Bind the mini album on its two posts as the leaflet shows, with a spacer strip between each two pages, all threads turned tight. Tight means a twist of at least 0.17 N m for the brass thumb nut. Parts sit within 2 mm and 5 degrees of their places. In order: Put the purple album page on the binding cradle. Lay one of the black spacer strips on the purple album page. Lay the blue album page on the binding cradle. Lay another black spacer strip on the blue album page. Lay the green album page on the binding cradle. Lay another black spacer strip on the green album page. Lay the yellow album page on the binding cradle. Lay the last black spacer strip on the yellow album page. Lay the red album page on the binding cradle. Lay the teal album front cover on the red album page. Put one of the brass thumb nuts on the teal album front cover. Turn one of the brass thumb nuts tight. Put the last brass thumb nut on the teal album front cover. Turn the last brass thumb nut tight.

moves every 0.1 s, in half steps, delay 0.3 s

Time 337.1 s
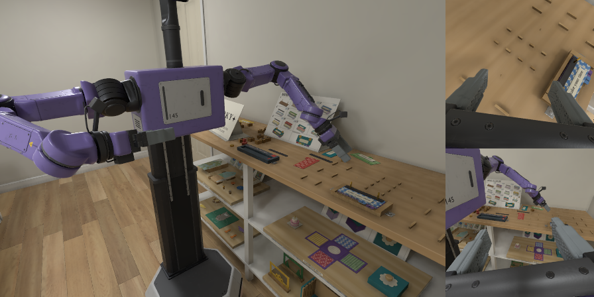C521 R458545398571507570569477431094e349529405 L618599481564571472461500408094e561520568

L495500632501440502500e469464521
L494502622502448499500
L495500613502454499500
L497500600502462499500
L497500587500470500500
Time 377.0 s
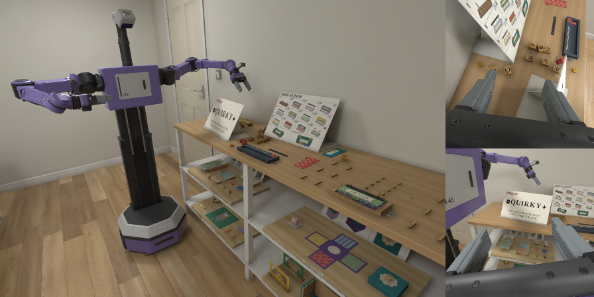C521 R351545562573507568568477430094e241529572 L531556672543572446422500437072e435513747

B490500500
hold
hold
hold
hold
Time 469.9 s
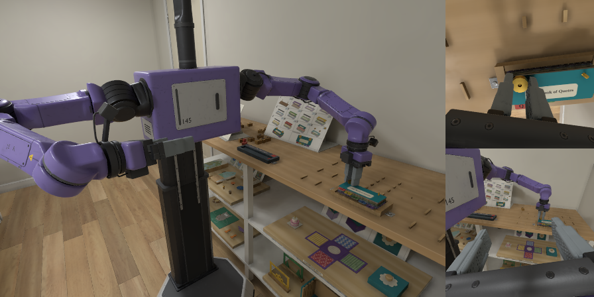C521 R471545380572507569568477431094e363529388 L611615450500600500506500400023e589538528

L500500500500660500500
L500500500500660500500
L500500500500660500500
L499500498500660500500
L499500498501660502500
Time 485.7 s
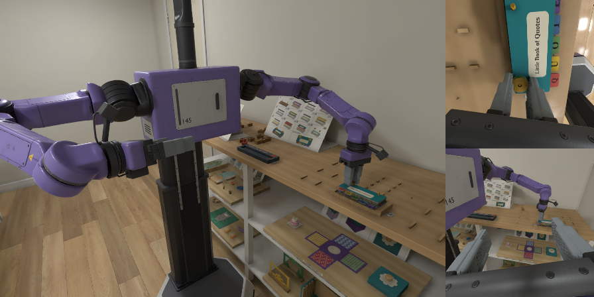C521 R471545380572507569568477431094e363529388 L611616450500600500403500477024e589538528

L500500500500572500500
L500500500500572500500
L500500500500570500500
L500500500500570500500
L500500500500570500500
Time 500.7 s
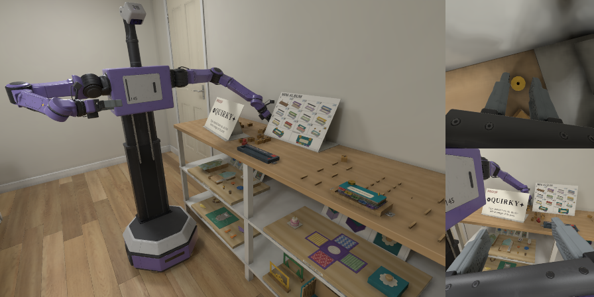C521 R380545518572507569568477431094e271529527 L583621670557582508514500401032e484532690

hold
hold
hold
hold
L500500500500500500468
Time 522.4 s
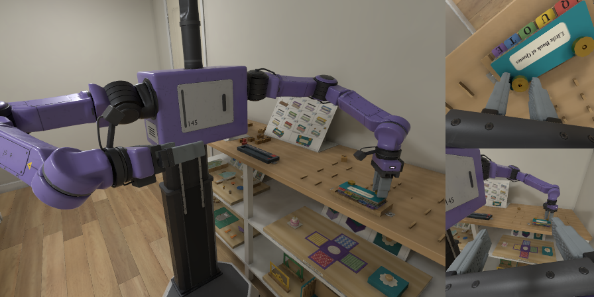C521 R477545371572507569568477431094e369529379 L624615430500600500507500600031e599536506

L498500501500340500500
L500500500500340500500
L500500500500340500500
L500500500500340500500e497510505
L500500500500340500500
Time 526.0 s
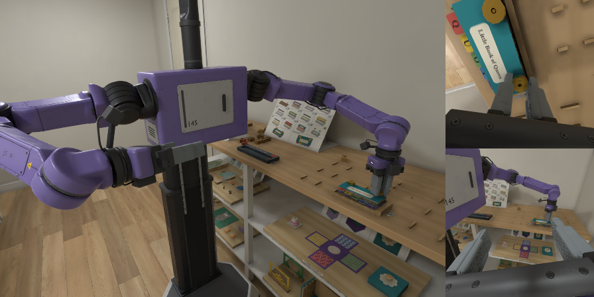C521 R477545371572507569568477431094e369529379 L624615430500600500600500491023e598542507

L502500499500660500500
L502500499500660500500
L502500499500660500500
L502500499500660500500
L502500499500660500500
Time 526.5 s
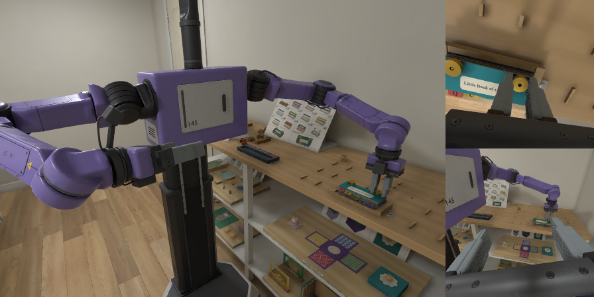C521 R477545371572507569568477431094e369529379 L624615430500600500543500410023e598541507

L502500499498660501500
L502500499498660501500e499498504
L501500497498660501500
L499500498500660500500
L499500498500660500500
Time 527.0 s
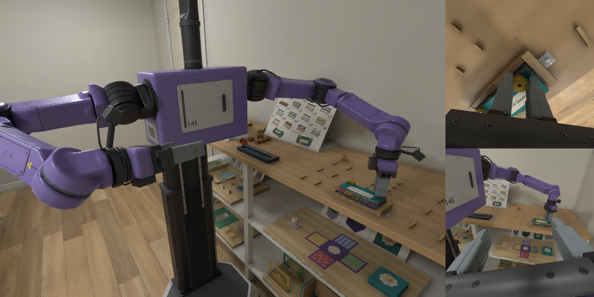C521 R477545371572507569568477431094e369529379 L624615430500600500444500417023e598539507

L499500498500660500500
L499500498500660500500
L499500498501660502500
L499500498501660502500
L499500498501660502500e500496500
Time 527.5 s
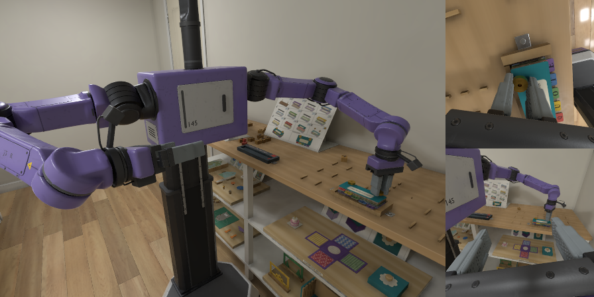C521 R477545371572507569568477431094e369529379 L624615430501600500400501506023e598538507

L499500498501660502500
L499500498501660502500
L499500498501660502500
L500500500500652500500
L500500500500614500500
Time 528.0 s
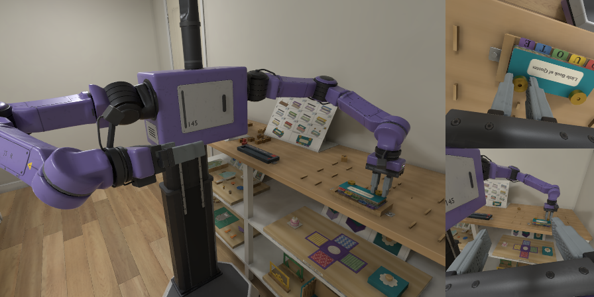C521 R477545371572507569568477431094e369529379 L624615430500600500455500589023e599537506

hold
hold
hold
L500500500500504500500
hold
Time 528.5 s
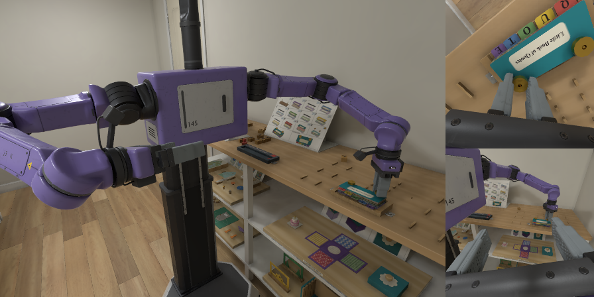C521 R477545371572507569568477431094e369530379 L624615430500600500522500598023e599535506

hold
hold
L500500500500500500510
L500500500500500500508
hold
hold
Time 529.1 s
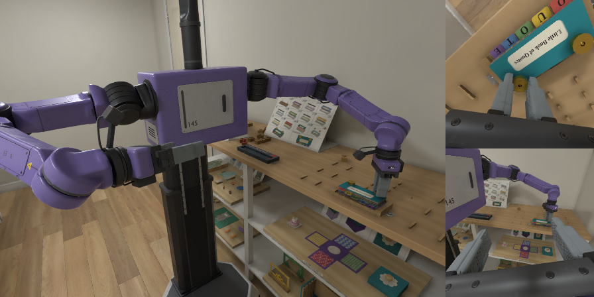C521 R477545371572507569568477431094e369530379 L624615430500600500524500597023e599535506

L500500500500492500500
L500500500500454500500e499506503
L500500500500408500500
L500500500500372500500
L500498500500352500500
L500500500500344500500
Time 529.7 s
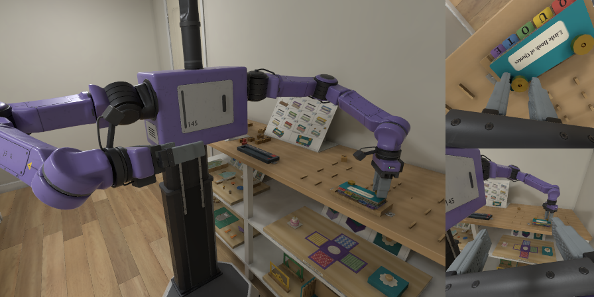C521 R477545371572507569568477431094e369530379 L624615430500600500514500599031e599536506

L500500500500342500500e497510505
L500500500500340500500
L500500500500340500500
L500500500500340500500
L500500500500340500500
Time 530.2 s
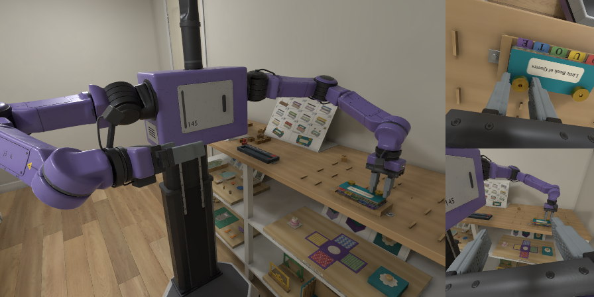C521 R477545371572507569568477431094e369530379 L624615430500600500427500569031e598537506

L498500501500340500500
L500498500499340498500e497510505
L500500500499340498500
L500500500500340500500
L500500500500340500500
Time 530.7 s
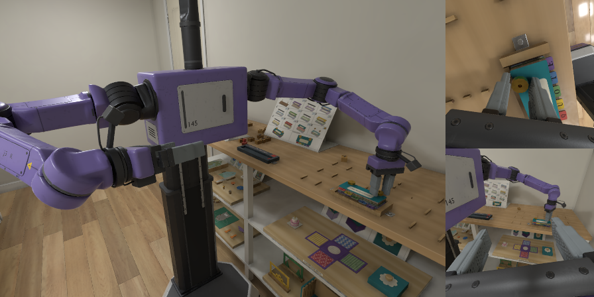C521 R477545371572507569568477431094e369530379 L624615430500600500404500472031e598538507

L500500500500340500500
L500500500500340500500
L500500500500340500500e498510501
L500500500500342500500
L500500500500342500500
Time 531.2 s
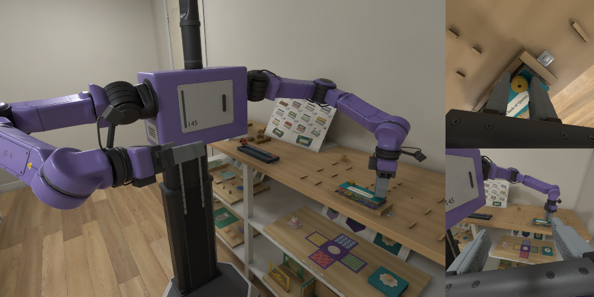C521 R477545371572507569568477431094e369529379 L624615430500600500475500403031e598539507

L500500500500340500500
L500500500500340500500
L498500501500340500500
L498500501500340500500e498512501
L500498500500340500500
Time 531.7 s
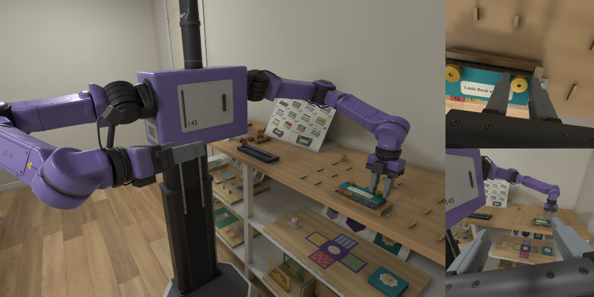C521 R477545371572507569568477431094e369529379 L624615430500600500571500429031e598541507

L500500500500348500500
L500500500500386500500
L500500500500432500500
hold
L500500500500490500490
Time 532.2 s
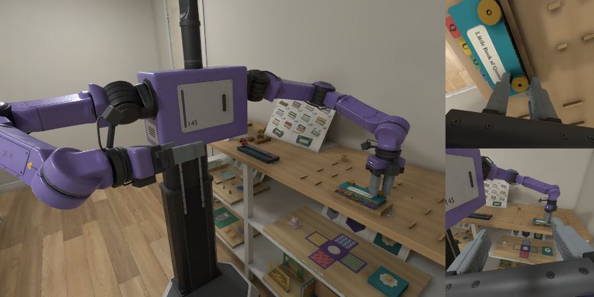C521 R477545371572507569568477431094e369529379 L624615430500600500597500524031e597543508

hold
hold
hold
L500500500500508500500
L500500500500546500496
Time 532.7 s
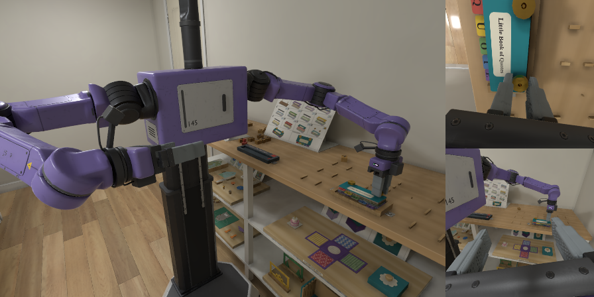C521 R477545371572507569568477431094e369529379 L624615430500600500590500543024e597543507

L500500500500590500500
L500500500500628500500
L500500500500648500500e501494502
L501500502500656500500
L501500502500658500500
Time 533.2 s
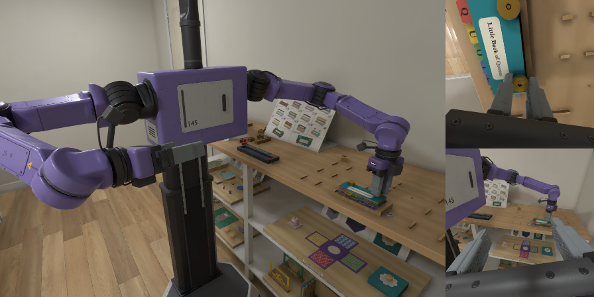C521 R477545371572507569568477431094e369529379 L624615430500600500599500510023e598542507

L501500502500660500500
L500500500500660500500
L500500500500660500500e501498497
L500500500500660500500
L502500499500660500500
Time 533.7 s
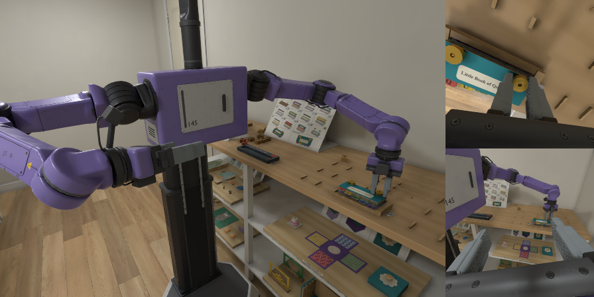C521 R477545371572507569568477431094e369529379 L624615430500600500561500420023e598540507

L502500499500660500500
L501500497500660500500
L501500497500660500500
L501500497500660500500
L501500497500660500500
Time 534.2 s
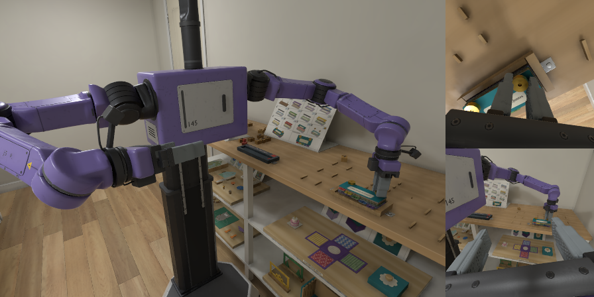C521 R477545371572507569568477431094e369529379 L624615430500600500462500407023e598539507

L501500497498660501500e500498500
L499500498498660501500
L499500498498660501500
L499500498500660500500
L499500498500660500500
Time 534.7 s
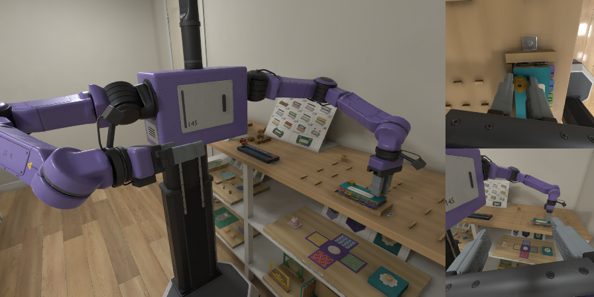C521 R477545371572507569568477431094e369529379 L624615430500600500401500485023e598538507

L499500498500660500500
L499500498500660500500e500498500
L499500498500660500500
L499500498500660500500
L500500500501652502500
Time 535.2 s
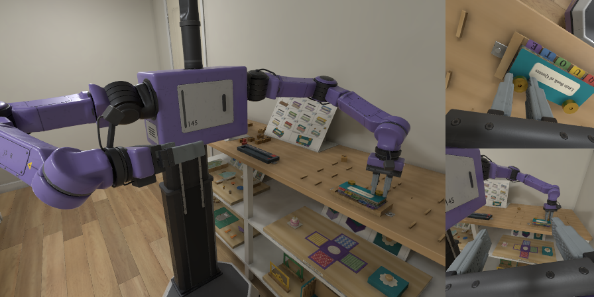C521 R477545371572507569568477431094e369529379 L624615430500600500437500578023e599537506

L500500500501614502500
hold
L499500498500532500500
hold
hold
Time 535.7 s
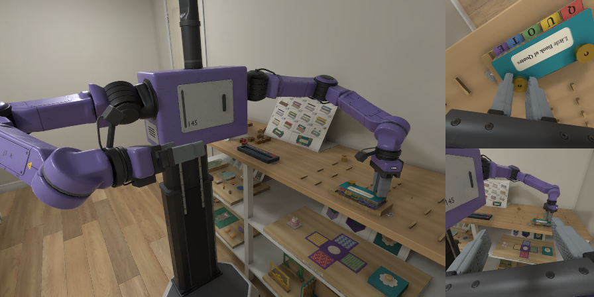C521 R477545371572507569568477431094e369529379 L624615430500600500519500598023e599536506

hold
hold
L499500498500500500510
L500500500500498500508
hold
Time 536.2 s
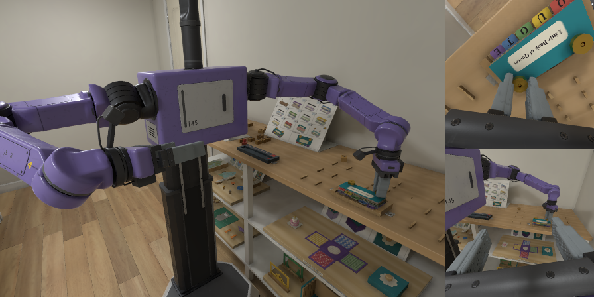C521 R477545371572507569568477431094e369529379 L624615430500600500524500597023e599536506

hold
L501500502500492500500
L500500500500454500500
L500500500500410500500
L500500500500372500500
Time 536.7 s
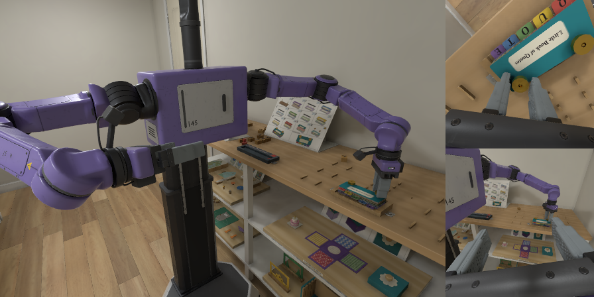C521 R477545371572507569568477431094e369529379 L624615430500600500523500597031e599536506

L500500500500352500500e499510503
L500500500499344498500
L500500500499342498500
L500500500500340500500
L500500500500340500500
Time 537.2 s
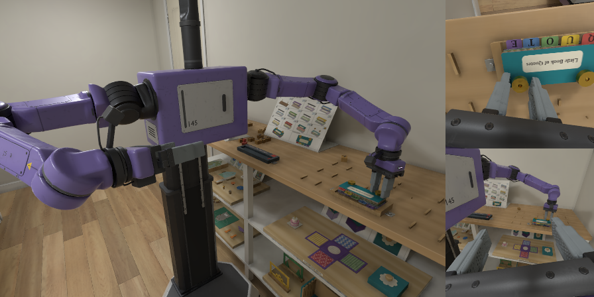C521 R477545371572507569568477431094e369529379 L624615430500600500452500588031e599537506

L500498500500340500500
L500498500500340500500e497510505
L500500500499340498500
L500500500500340500500
L500500500500340500500
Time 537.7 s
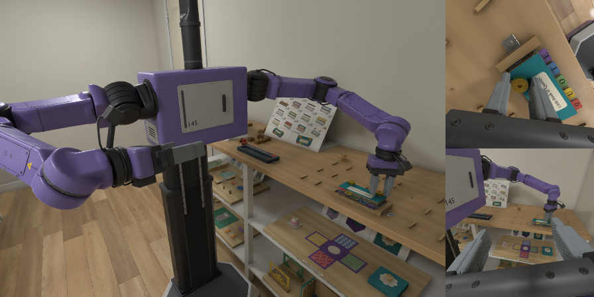C521 R477545371572507569568477431094e369529379 L624615430500600500400500503031e598538506

L500500500500340500500
L500500500500340500500
L500500500502340499500e498510501
L500500500502340499500
L500500500500340500500
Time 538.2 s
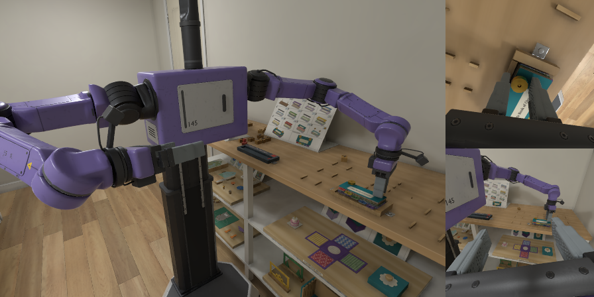C521 R477545371572507569568477431094e369529379 L624615430500600500447500415031e598539507

L500500500500340500500
L500500500500342500500
L500500500500342500500
L498500501502340499500e497512503
L498500501502340499500
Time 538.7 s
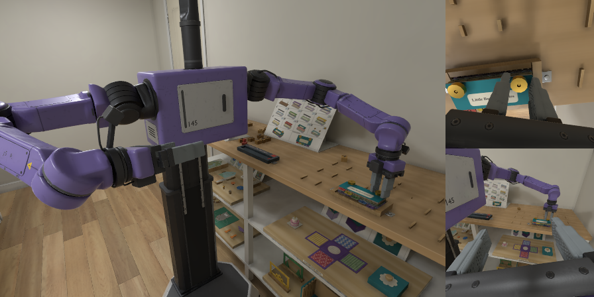C521 R477545371572507569568477431094e369529379 L624615430500600500546500411031e598540507

L500500500500340500500
L500500500500340500500
L500500500500348500500
L500500500500386500500
hold
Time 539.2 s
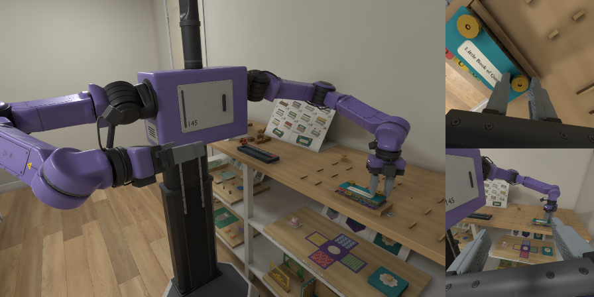C521 R477545371572507569568477431094e369529379 L624615430500600500600500494031e597542507

hold
L500500500500490500490
hold
hold
hold
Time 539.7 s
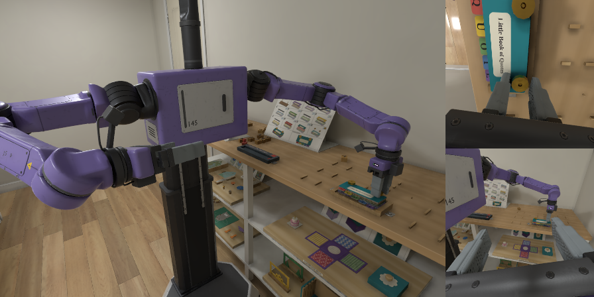C521 R477545371572507569568477431094e369529379 L624615430500600500590500543029e597543507

L500500500500508500500
L500500500500546500496
L500500500500590500500
L500500500500628500500e500498500
L501500502500648500500
L501500502500656500500
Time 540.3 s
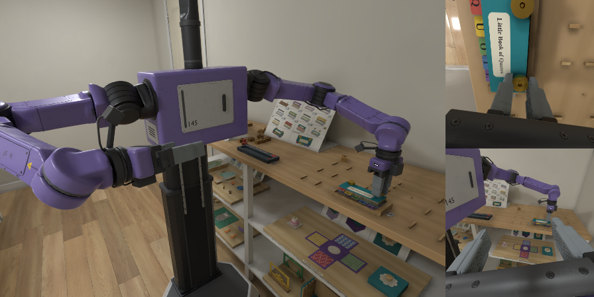C521 R477545371572507569568477431094e369529379 L624615430500600500594500534023e597542507

L501500502500658500500
L500500500500660500500
L500500500500660500500
L500500500500660500500
L502500499500660500500e501498497
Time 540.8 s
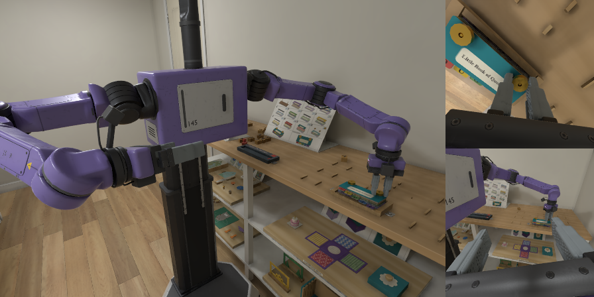C521 R477545371572507569568477431094e369529379 L624615430500600500582500443023e598541507

L502500499500660500500
L502500499500660500500
L502500499500660500500
L501500497500660500500
L501500497500660500500
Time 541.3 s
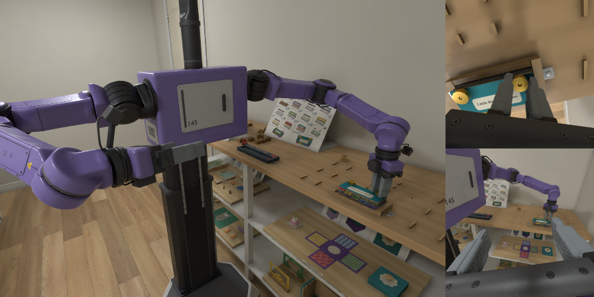C521 R477545371572507569568477431094e369529379 L624615430500600500492500400023e598540507

L499500498498660501500
L499500498498660501500e501498497
L499500498498660501500
L499500498501660502500
L499500498501660502500
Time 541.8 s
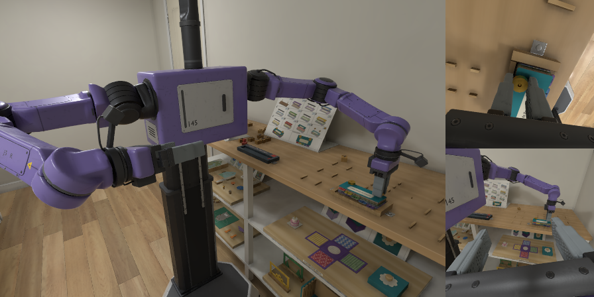C521 R477545371572507569568477431094e369529379 L624615430500600500410501456023e598538507

L499500498501660502500
L499500498500660500500
L499500498500660500500e500500500
L499500498500660500500
L499500498501660502500
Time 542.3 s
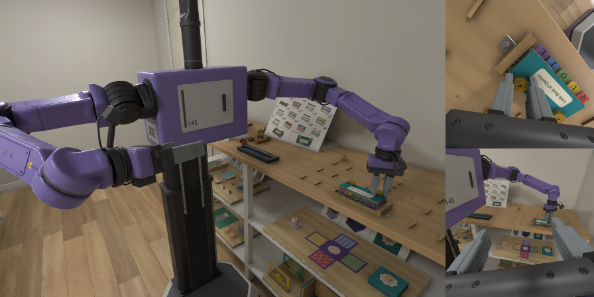C521 R477545371572507569568477431094e369529379 L624615430500600500416500555023e598537506

L499500498501652502500
L499500498501614502500
L500500500500568500500
hold
hold
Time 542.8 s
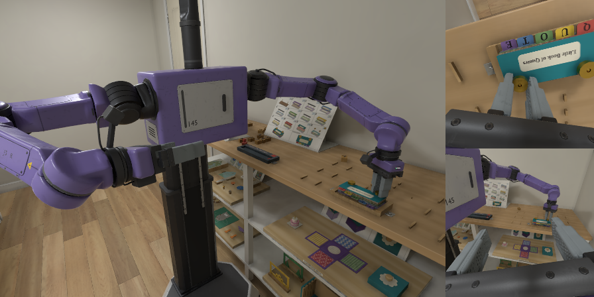C521 R477545371572507569568477431094e369529379 L624615430500600500503500600023e599536506

hold
hold
L500500500500500500510
L500500500500500500508
hold
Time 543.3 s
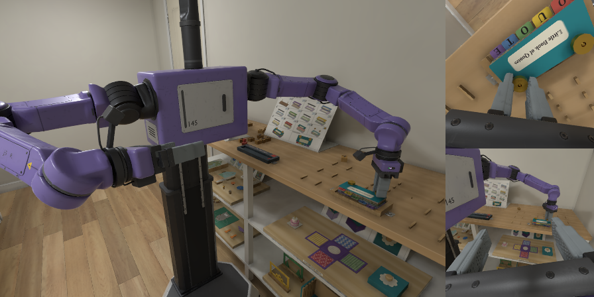C521 R477545371572507569568477431094e369529379 L624615430500600500524500597023e599536506

hold
L500500500500494500500
L500500500500456500500
L500500500500412500500
L500500500500376500500
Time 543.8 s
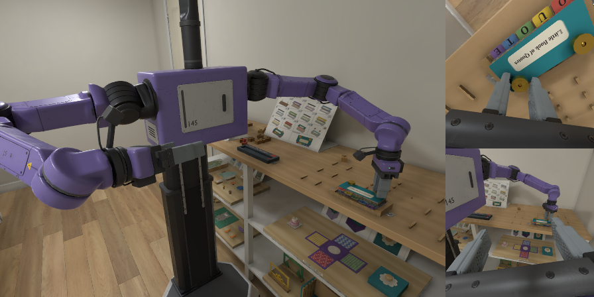C521 R477545371572507569568477431094e369529379 L624615430500600500523500597031e599536506

L500498500500358500500
L500498500500350500500e499510503
L500498500500348500500
L500500500500346500500
L500500500500346500500
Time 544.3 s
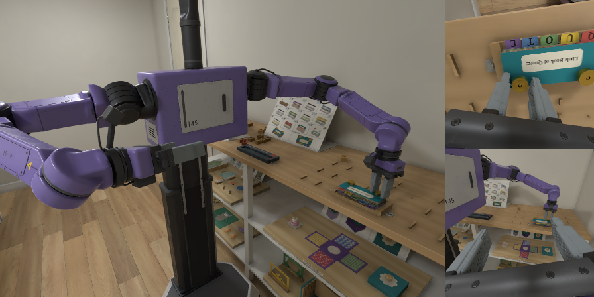C521 R477545371572507569568477431094e369529379 L624615430500600500454500589031e599536506

L500500500499346498500
L500500500499346498500
L498500501500346500500
L500500500500346500500e498512501
L500500500500346500500
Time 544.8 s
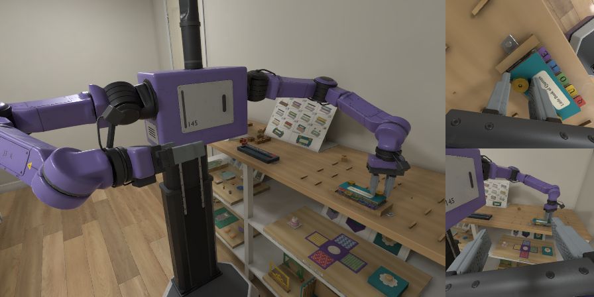C521 R477545371572507569568477431094e369529379 L624615430500600500400500510031e598538507

L500500500500346500500
L500500500500346500500
L500500500500346500500
L500500500500346500500
L500500500500346500500
